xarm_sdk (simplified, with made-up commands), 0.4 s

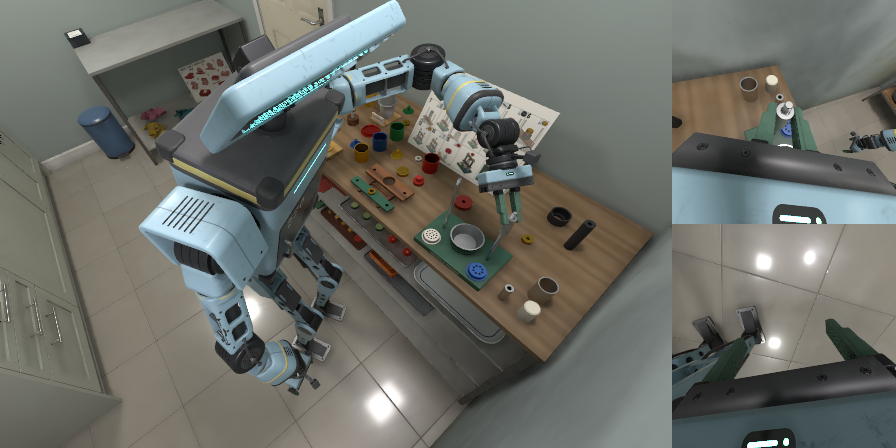R 118 -301 393, 0 0 -100, -2 -100 0, 110. L 595 130 1075, 40 -67 -62, -85 -52 1, 21. Base. Camera 431 -450 1716, -29 53 -80, 92 39 -8
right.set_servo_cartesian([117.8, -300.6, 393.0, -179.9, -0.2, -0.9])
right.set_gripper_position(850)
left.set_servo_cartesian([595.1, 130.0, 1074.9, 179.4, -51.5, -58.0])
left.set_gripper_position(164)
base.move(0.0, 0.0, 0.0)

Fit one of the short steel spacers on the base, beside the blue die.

right.set_servo_cartesian([118.0, -300.5, 393.0, -179.9, -0.2, -0.9])
left.set_servo_cartesian([594.8, 130.1, 1010.4, 179.5, -51.5, -58.1])
left.set_gripper_position(127)
